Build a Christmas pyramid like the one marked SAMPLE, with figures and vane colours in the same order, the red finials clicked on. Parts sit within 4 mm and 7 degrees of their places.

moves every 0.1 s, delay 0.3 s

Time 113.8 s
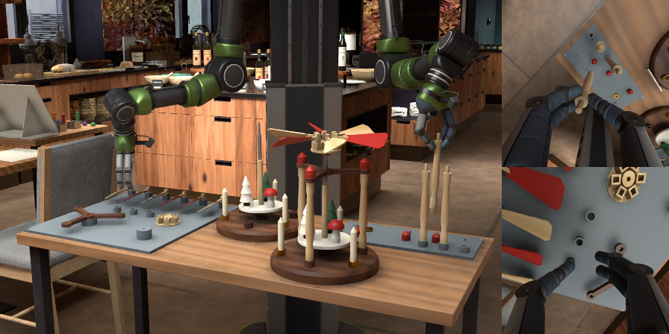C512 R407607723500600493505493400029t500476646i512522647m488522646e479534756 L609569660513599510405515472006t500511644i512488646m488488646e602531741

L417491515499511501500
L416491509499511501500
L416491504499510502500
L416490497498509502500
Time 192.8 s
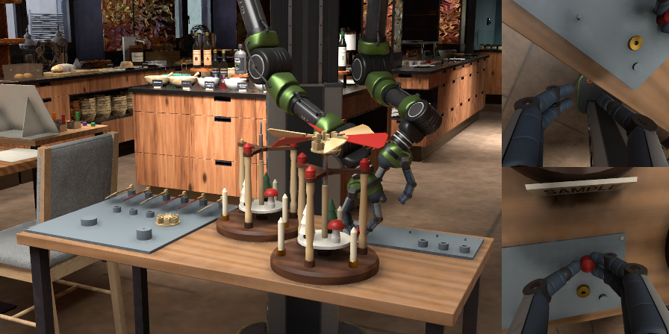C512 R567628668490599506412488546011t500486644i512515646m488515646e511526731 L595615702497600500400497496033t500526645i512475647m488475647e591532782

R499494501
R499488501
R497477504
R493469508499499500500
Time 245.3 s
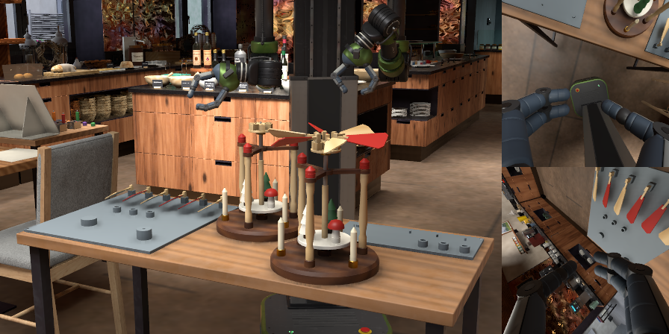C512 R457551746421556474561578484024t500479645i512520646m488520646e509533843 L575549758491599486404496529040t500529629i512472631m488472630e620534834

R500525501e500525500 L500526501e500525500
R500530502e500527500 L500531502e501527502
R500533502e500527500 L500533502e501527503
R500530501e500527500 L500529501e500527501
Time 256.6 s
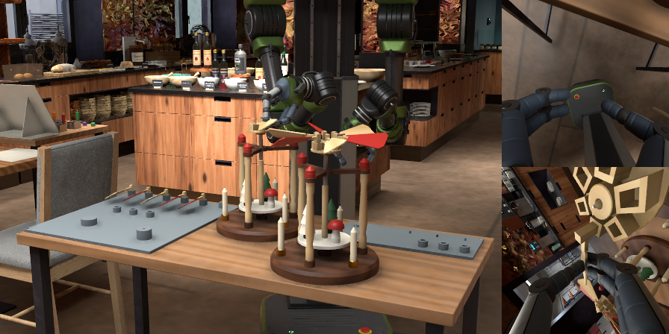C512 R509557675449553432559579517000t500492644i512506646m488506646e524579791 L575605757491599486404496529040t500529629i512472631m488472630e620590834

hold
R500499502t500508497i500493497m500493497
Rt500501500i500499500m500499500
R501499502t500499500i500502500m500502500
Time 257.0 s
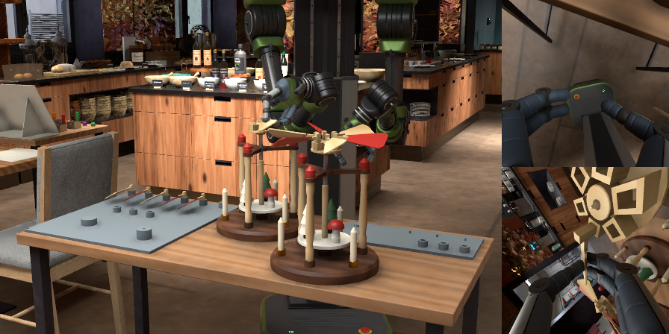C512 R509557675449553432559579518000t500492644i512506646m488506646e524579791 L575605757491599486404496529040t500529629i512472631m488472630e620590834

R501499502t500497500i500503500m500503500
R501498503t500496499i500504499m500504499
R501498504t500494500i500507500m500507500
R505495507
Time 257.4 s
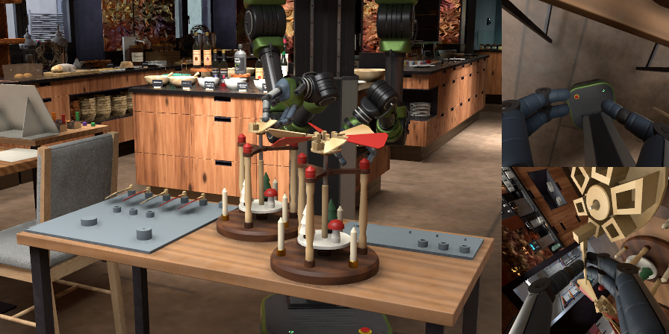C512 R509557676449553432559579518000t500490645i512508647m488508647e524579791 L575605757491599486404496529040t500529629i512472631m488472630e620590834

R509492512501500500500
R513486522501501500500
R512481532503502501500
R498481543505506501500
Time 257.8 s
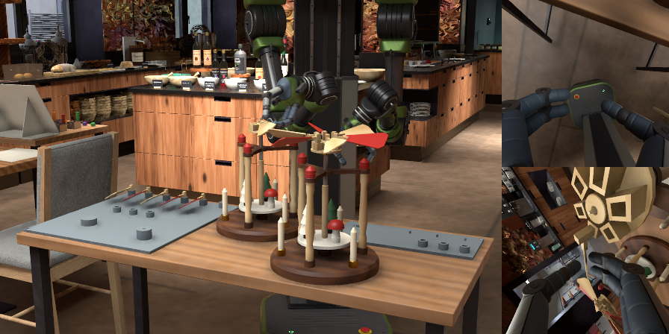C512 R510556677449553432559579518012t500485645i512514647m488514646e524579791 L575605757491599486404496529040t500529629i512472631m488472630e620590834

R480484551508511501500
R464494556508516500500
R456503558507519500500
R453512558505521499500
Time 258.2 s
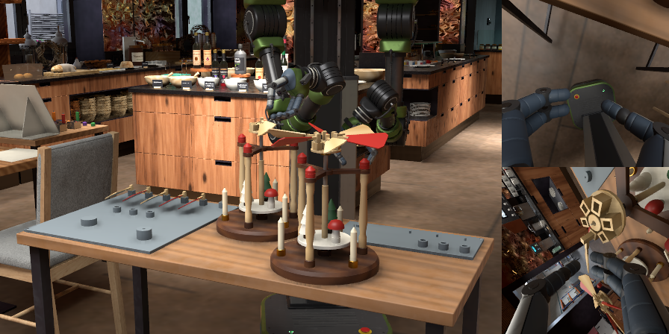C512 R512551688446555436559579518014t500484645i512515647m488515646e525580794 L576605758491599486404495529040t500529629i512472631m488472630e620590834

R453519558504521498500
R454529554503522498500
R456539547502522498500
R458549537501521499500
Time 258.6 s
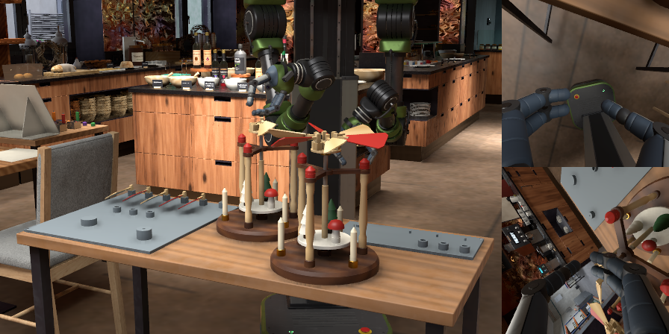C512 R496553709434560454563577510014t500484645i512515647m488515646e521584802 L575605757491599486404495529040t500529629i512472631m488472630e620590833

R461558528501520500500
R465565520501517502500
R467569516501515502500
R471571515500513503500
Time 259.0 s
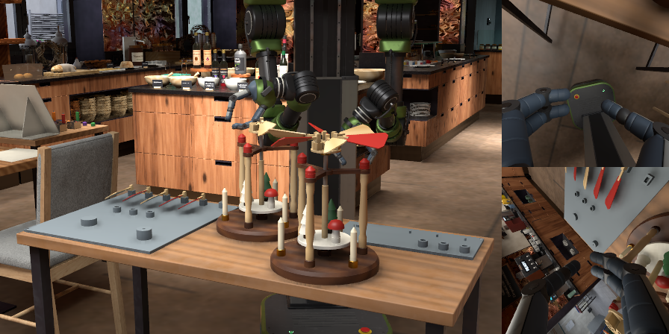C512 R484565722427562470565576498014t500484645i512515647m488515646e517587809 L575605758491599486404495529040t500529629i512472631m488472630e620590833

R474571516500511502500
R479571515500510502500
R483571515500508502500
R485564513500507502500
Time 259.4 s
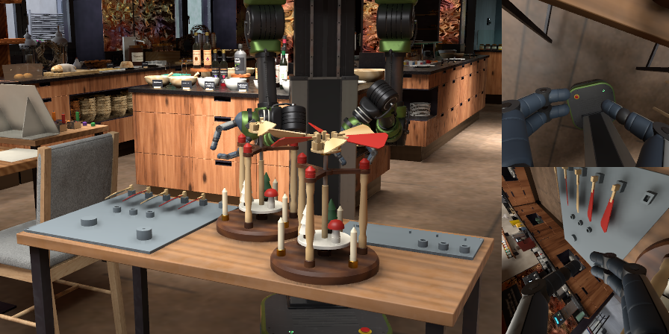C512 R473588727422560483562577488014t500484645i512515647m488515646e513588816 L575605757491599486404496529040t500529629i512472631m488472630e620590833

R486555512500505501500
R485540508
R486527505
R490514503
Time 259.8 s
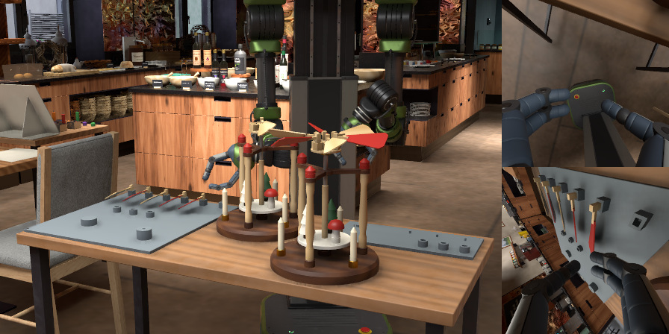C512 R467611732419558491558579482014t500484645i512515647m488515646e512589819 L575605758491599486404496529040t500529629i512472631m488472630e620590833

hold
hold
hold
hold
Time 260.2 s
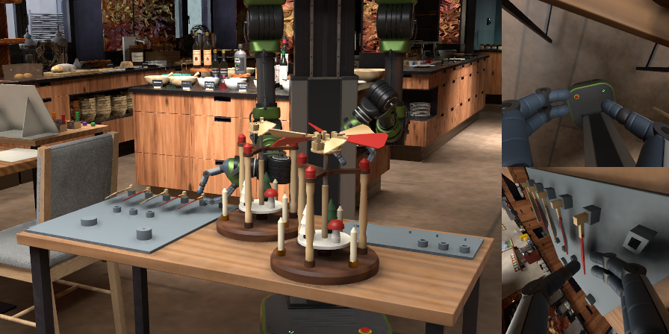C512 R463620733419558492558579481014t500484645i512515647m488515646e511589819 L575605757491599486404496529040t500529629i512472631m488472630e620590833

R495502501500501500500
R491505501499501500500
R486507500
R485507500
R486507500
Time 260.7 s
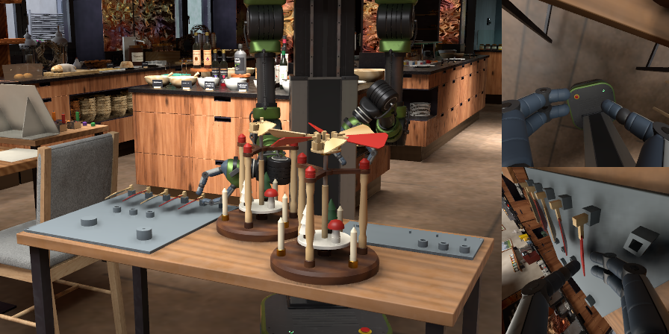C512 R461621733419558492558579481014t500484645i512515647m488515646e511589819 L575605758491599486404496529040t500529629i512472631m488472630e620590833

R489505500
R493503500
hold
hold
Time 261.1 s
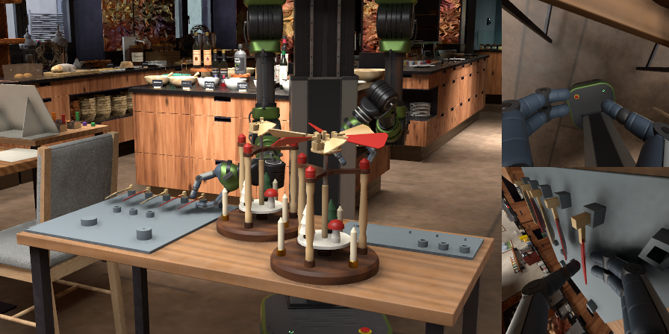C512 R457624733419558492558579480014t500484645i512515647m488515646e510589819 L575605757491599486404496529040t500529629i512472631m488472630e620590833

Rt500503500i500495500m500496500
Rt500504500m500495500
Ri500495500
Rt500504501i500494500m500495500
Rt500504501i500494500m500495500
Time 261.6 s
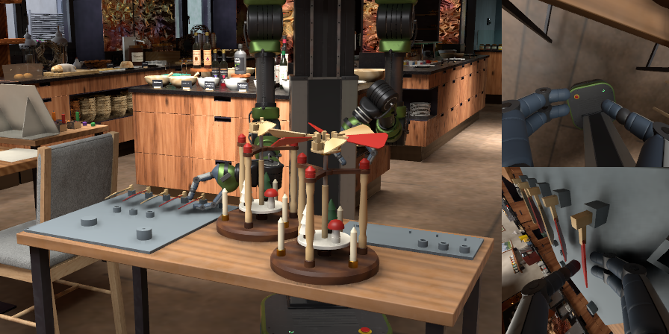C512 R456624733419558492558579480011t500485645i512513647m488514647e510589819 L575605757491599486404496529040t500529629i512472631m488472630e620590833

Rt500504500i500494500m500495500
Rt500503500m500495500
Rt500507496i500494497m500496498
Rt500514493i500489494m500491495
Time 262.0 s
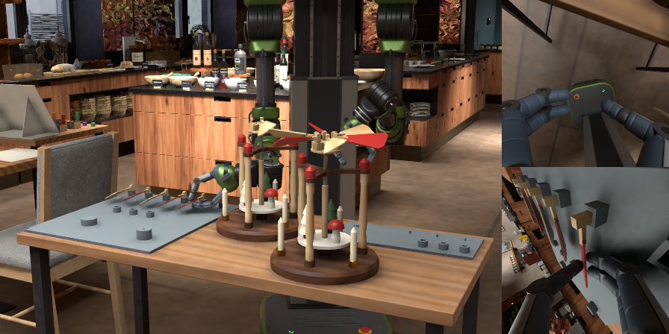C512 R456624733419558492558579480002t500489646i512508647m488509647e510589819 L575605757491599486404496529040t500529629i512472631m488472630e620590833

Rt500519489i500485492m500487493
hold
Rt500518491
hold
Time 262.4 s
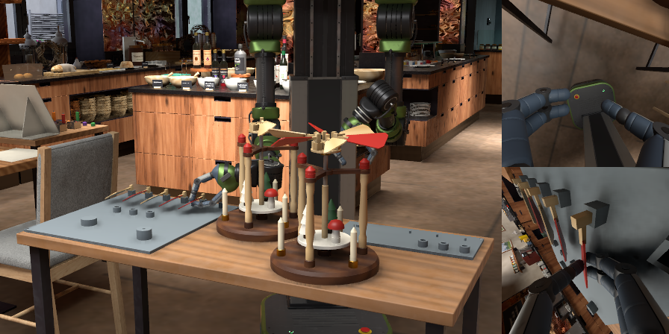C512 R456624733419558492558579480000t500492645i512506647m488506646e510589819 L575605757491599486404496529040t500529629i512472631m488472630e620590833

R500496501
R500489501
R502478500
R504465498501499500500
R510452494502496499500
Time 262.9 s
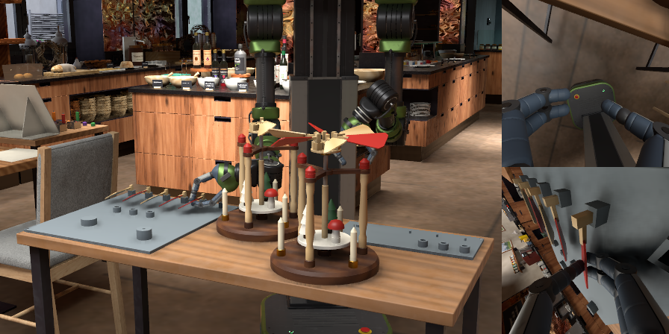C512 R456624733419558492558579480000t500492644i512506647m488506646e510589819 L575605757491599486404496529040t500529629i512472631m488472630e620590833

R518440490504493497500
R525432486505489495500
R530428483505487491500
R532427481504484488500
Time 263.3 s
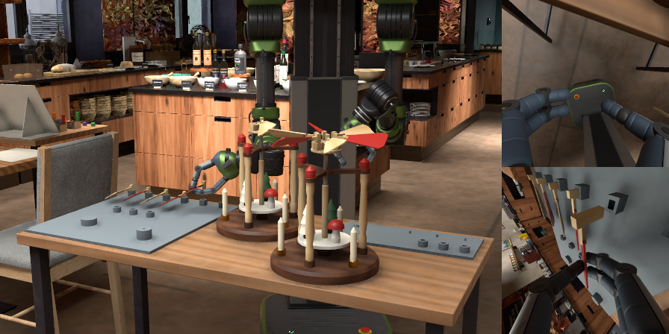C512 R457612732420559491559579482000t500492644i512506647m488506646e510589820 L575605757491599486404496529040t500529629i512472631m488472630e620590833

R533427480504481485500
R534428481503478485500
R534427482502475486500
R534429483501471489500
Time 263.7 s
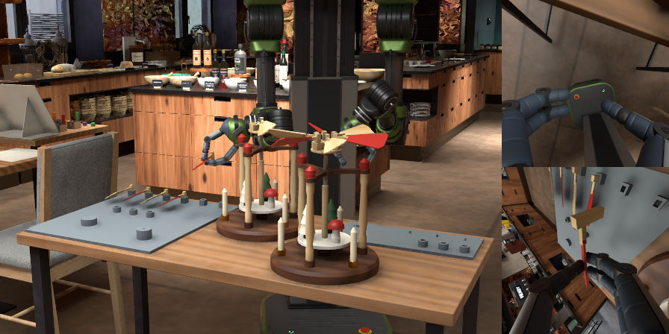C512 R469586724431570481571570499000t500492644i512506647m488506646e512588816 L575605757491599486404496529040t500529629i512472631m488472630e620590833

R535432483500467493500
R535438482499464497500t500516492i500485492
R536445480497462501500
R536455476495462503500
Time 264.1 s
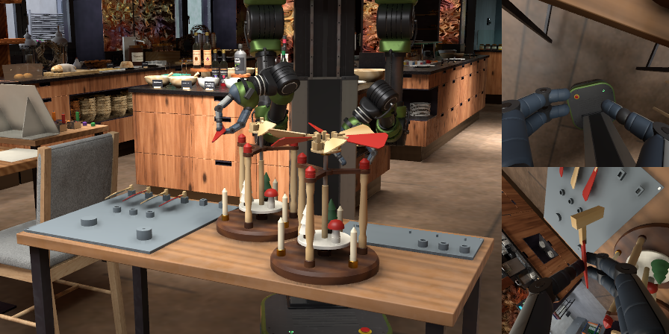C512 R481563717450579464577559524000t500492644i512506647m488506646e513586806 L575605757491599486404496529040t500529629i512472631m488472630e620590833

R538465472493462505500
R541473469491463505500
R545480467489463505500
R550487467488464503500
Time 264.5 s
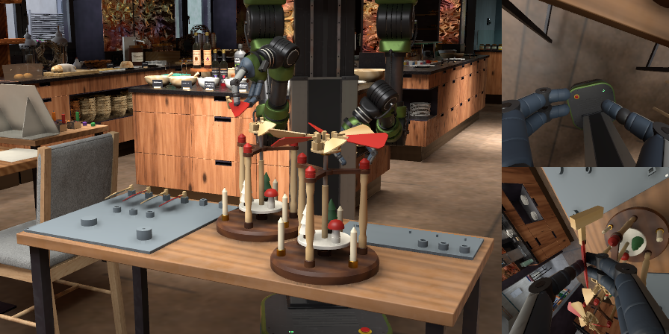C512 R492548710466577446562561549000t500492645i512505646m488506646e514584801 L575605758491599486404496529040t500529629i512472631m488472630e620590833

R554495467486465501500
R554506470486468499500
R548518474487473497500
R537526481490480496500
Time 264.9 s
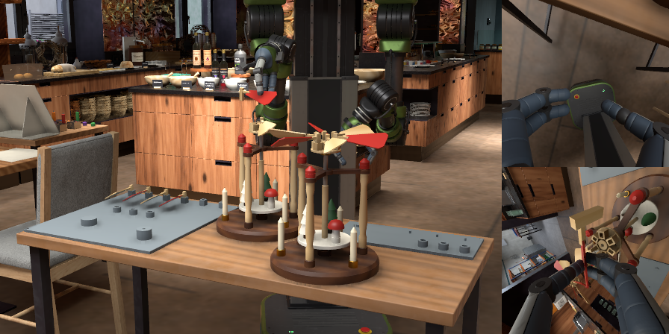C512 R507541698489569428534571562000t500492645i512505646m488506646e514584801 L575605757491599486404496529040t500529629i512472631m488472630e620590833

R523528489494488496500
R512523495497494497500
R505514499m500486493
hold
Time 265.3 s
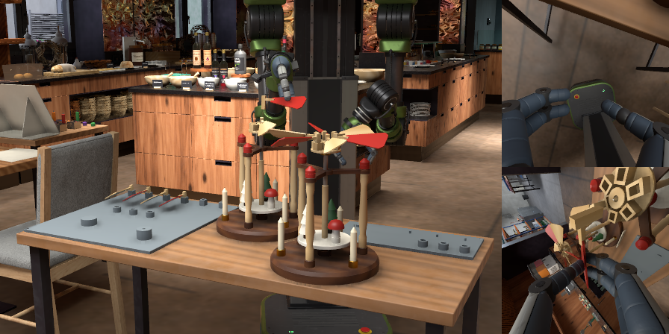C512 R524547689514558420517579559000t500492645i512505646m488506646e512586808 L575605757491599486404496529040t500529629i512472631m488472630e620590833

R500502501
hold
hold
hold
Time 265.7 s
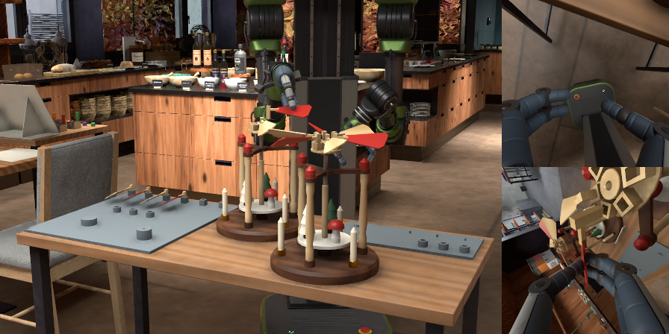C512 R525551689516557419517579559000t500492645i512505646m488506646e512587811 L575605758491599486404496529040t500529629i512472631m488472630e620590833

R501502497502501500500
R501504494504503499500
R501505494
R500505497
R500506500
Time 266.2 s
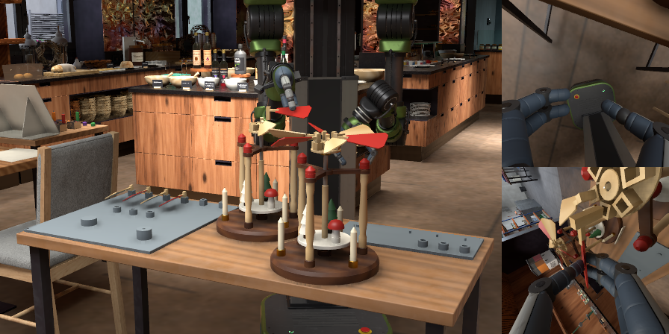C512 R525551688516558420518578560000t500492645i512505646m488506646e512587811 L575605758491599486404496529040t500529629i512472631m488472630e620590833

R500506501
R500507502
R500507501
R500508501
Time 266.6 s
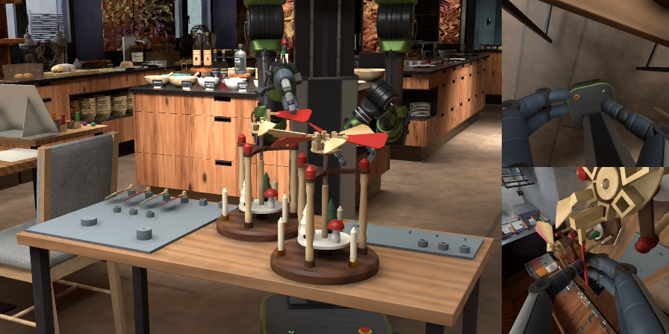C512 R525554687515559421520577561000t500492645i512505646m488506646e513587809 L575605757491599486404496529040t500529629i512472631m488472630e620590833

R500507501500501500500
R500505499501503500500
R499502496501507500500
R498501492500513500500
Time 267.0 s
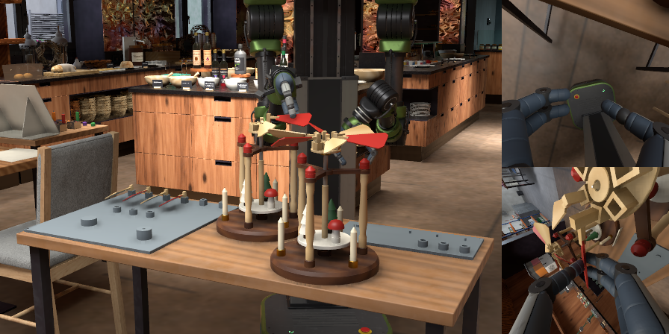C512 R525556687514559421520577561000t500492645i512505646m488506646e512587811 L575605757491599486404496529040t500529629i512472631m488472630e620590833

R496499489500518500500
R495499487500521500500
R493498486500523500500
R492499487499523500500
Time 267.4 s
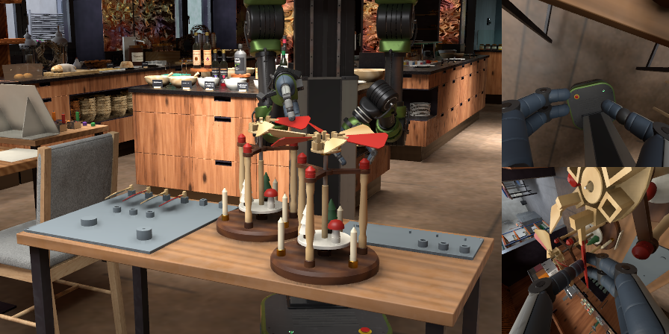C512 R524557684505560420527576559000t500492645i512505646m488506646e514587809 L575605758491599486404496529040t500529629i512472631m488472630e620590833

R491499487499523501500
R490499488499523501500
R490498489500523501500
R489499490500523500500
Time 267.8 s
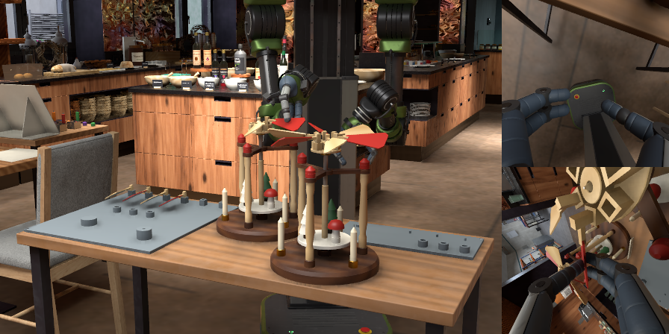C512 R522557680487560421540576551000t500492645i512505646m488506646e517585804 L575605757491599486404496529040t500529629i512472631m488472630e620590833

R489500491500523500500
R490500493500519500500
R492500495500515500500
R494499498500509500500
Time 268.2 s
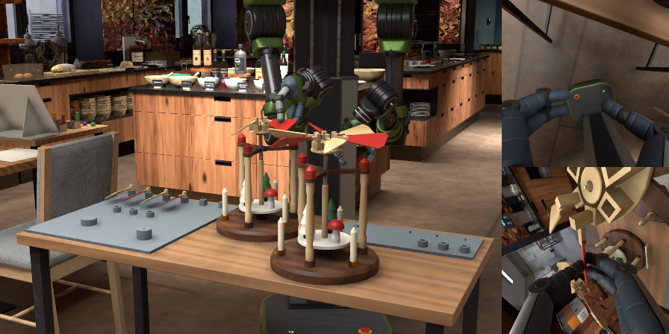C512 R517557676467560427552576539000t500492645i512505646m488506646e522581796 L575605757491599486404496529040t500529629i512472631m488472630e620590833

hold
hold
hold
hold
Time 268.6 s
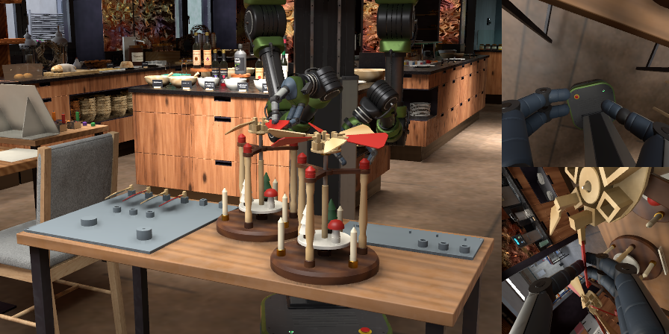C512 R515558674456560433557576530000t500492645i512505646m488506646e525578789 L575605757491599486404496529040t500529629i512472631m488472630e620590834

Rt500512495i500488494m500489495
R501499501t500504498i500496498m500496498
R501499502t500499500i500501500m500501500
R501498502t500498500i500502500m500502500
R501498503t500497500i500503500m500503500
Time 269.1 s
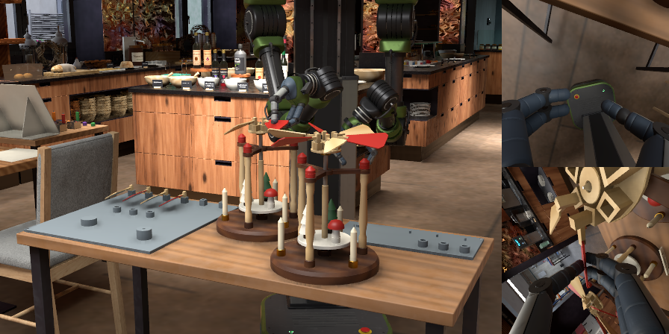C512 R515558674455560434557576530000t500491645i512506646m488506646e525577789 L575605757491599486404496529040t500529629i512472631m488472630e620590834

R501498503t500496500i500504500m500504500
R504495507t500493500i500508500m500507500
R507491513t500496500
R509484523500501501500
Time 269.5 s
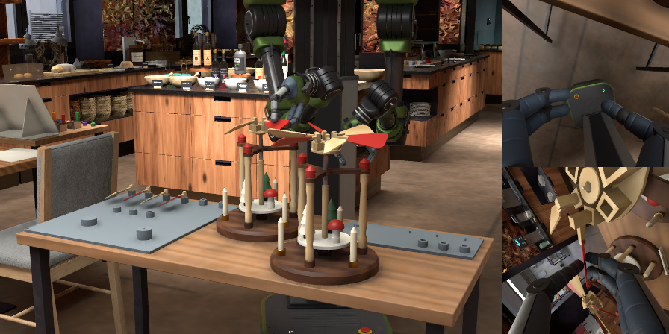C512 R515557675455560434557576530004t500488645i512509647m488509646e525578789 L575605757491599486404496529040t500529629i512472631m488472630e620590834

R507480533501504501500i500502500
R491479543502508502500
R472482549503513503500
R456491552504517503500t500499500
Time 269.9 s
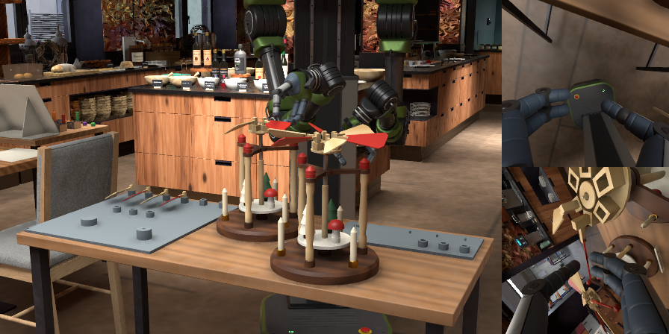C512 R517554679454560434557576530014t500484645i512515647m488515646e526578790 L575605757491599486404496529040t500529629i512472631m488472630e620590834

R447501552506519502500
R444510552507520502500
R444517552507521501500
R446523552507522501500
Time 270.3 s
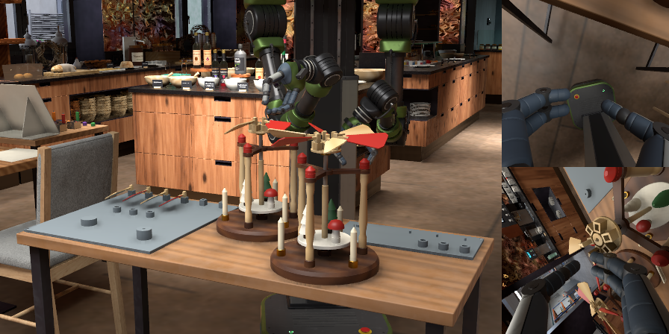C512 R506549697442561445559577523015t500483645i512515647m488515646e524581796 L575605758491599486404495529040t500529629i512472631m488472630e620590834

R447527551506523501500
R448533547506523500500
R449539543505523500500
R449546537503523501500
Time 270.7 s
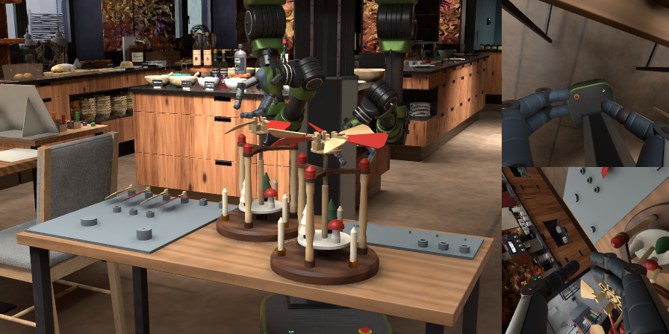C512 R490555712433563462563576516015t500483645i512515647m488515646e520584802 L575605757491599486404495529040t500529629i512472631m488472630e620590833

R451551533502522502500
R453556530500521503500
R456558528499519503500
R460562526499517504500
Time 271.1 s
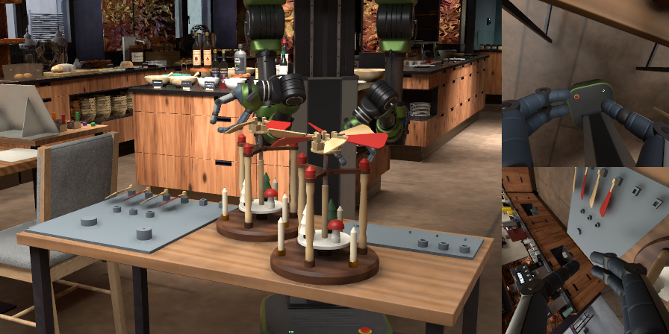C512 R473568726425564484565576503015t500483645i512515647m488515646e514587810 L575605758491599486404495529040t500529629i512472631m488472630e620590833

R465564524499515504500
R473568519499513504500
R481570514498511503500
R488565509498508503500
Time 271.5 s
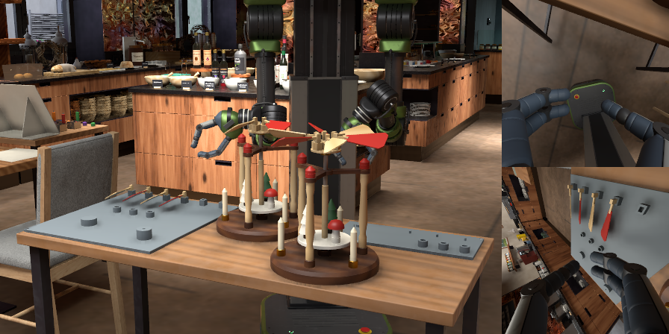C512 R457591736421561502560579487015t500483645i512515647m488515646e510588818 L575605758491599486404496529040t500529629i512472631m488472630e620590833

R490557506
R490542504499503502500
R489528504
R491515503
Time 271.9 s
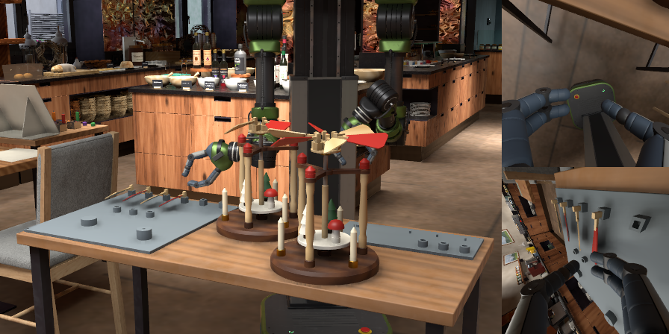C512 R451611740419558509556581480015t500483645i512515647m488515646e509589818 L575605757491599486404496529040t500529629i512472631m488472630e620590833

hold
hold
hold
hold
